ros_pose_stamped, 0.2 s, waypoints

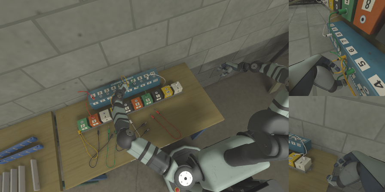R 506 -305 1074, 7 57 -82, 99 -14 -1, 15, tips 13 20 104, 12 59 106, 6 36 62, -8 34 55. L 729 333 967, 72 27 -64, -35 93 -1, 16, tips 13 -19 104, 13 -59 105, 6 -36 62, -8 -34 56. Base. Camera 116 325 1915, 45 -12 -89, -37 -93 -6
right_pose: {position: {x: 0.5060, y: -0.3054, z: 1.0740}, orientation: {x: -0.719, y: -0.626, z: -0.226, w: 0.202}}
right_gripper: {position: 0.0153}
right_thumb: {thumb_x: 0.0125, thumb_y: 0.0198, thumb_z: 0.1044}
right_index: {index_x: 0.0125, index_y: 0.0593, index_z: 0.1055}
right_middle: {middle_x: 0.0056, middle_y: 0.0361, middle_z: 0.0618}
right_ring: {ring_x: -0.0084, ring_y: 0.0339, ring_z: 0.0553}
left_pose: {position: {x: 0.7285, y: 0.3327, z: 0.9666}, orientation: {x: -0.165, y: 0.890, z: 0.073, w: 0.419}}
left_gripper: {position: 0.0158}
left_thumb: {thumb_x: 0.0125, thumb_y: -0.0191, thumb_z: 0.1043}
left_index: {index_x: 0.0126, index_y: -0.0587, index_z: 0.1053}
left_middle: {middle_x: 0.0056, middle_y: -0.0364, middle_z: 0.0619}
left_ring: {ring_x: -0.0081, ring_y: -0.0340, ring_z: 0.0557}
base: {forward: 0.0000, left: 0.0000, turn_left: 0.000}

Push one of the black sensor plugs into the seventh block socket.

right_pose: {position: {x: 0.5051, y: -0.3054, z: 1.0745}, orientation: {x: -0.719, y: -0.626, z: -0.226, w: 0.202}}
right_gripper: {position: 0.0151}
right_thumb: {thumb_x: 0.0125, thumb_y: 0.0192, thumb_z: 0.1048}
right_index: {index_x: 0.0124, index_y: 0.0590, index_z: 0.1055}
right_middle: {middle_x: 0.0056, middle_y: 0.0362, middle_z: 0.0620}
right_ring: {ring_x: -0.0084, ring_y: 0.0342, ring_z: 0.0551}
left_pose: {position: {x: 0.6988, y: 0.3344, z: 0.9652}, orientation: {x: -0.203, y: 0.896, z: 0.052, w: 0.391}}
left_thumb: {thumb_x: 0.0126, thumb_y: -0.0193, thumb_z: 0.1043}
left_index: {index_x: 0.0125, index_y: -0.0589, index_z: 0.1053}
left_middle: {middle_x: 0.0056, middle_y: -0.0364, middle_z: 0.0620}
left_ring: {ring_x: -0.0081, ring_y: -0.0340, ring_z: 0.0558}
base: {forward: -0.0003, left: -0.0001, turn_left: 0.000}
